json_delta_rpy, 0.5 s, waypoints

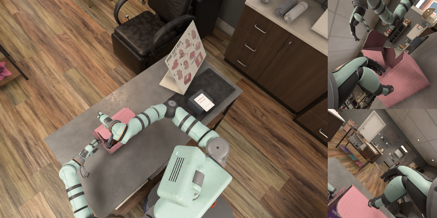R 557 52 280, 37 -1 -93, 93 -1 37, 62, tips 13 2 105, 18 76 106, 4 76 105. L 566 141 84, 16 -68 -72, -18 69 -70, 39, tips 13 -14 104, 18 -65 105, 3 -65 105. Base. Camera 77 171 1252, 30 -35 -89, -70 -71 4

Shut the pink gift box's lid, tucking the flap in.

{"right": {"position": {"x": -0.9, "y": 0.6, "z": 0.4}, "thumb": {"thumb_x": 0.2, "thumb_y": -0.1, "thumb_z": -0.1}, "index": {"index_x": 0.2, "index_y": -0.2, "index_z": -0.1}, "middle": {"middle_x": 0.0, "middle_y": 0.2, "middle_z": 0.0}}, "left": {"position": {"x": 1.1, "y": -3.0, "z": -1.9}, "rotation": {"roll": 0.3, "pitch": 0.0, "yaw": 0.0}, "thumb": {"thumb_x": -0.4, "thumb_y": 0.2, "thumb_z": 0.0}, "index": {"index_x": 0.0, "index_y": -0.2, "index_z": 0.0}}, "base": {"forward": 0.0, "left": 0.1, "turn_left": 0.0}}
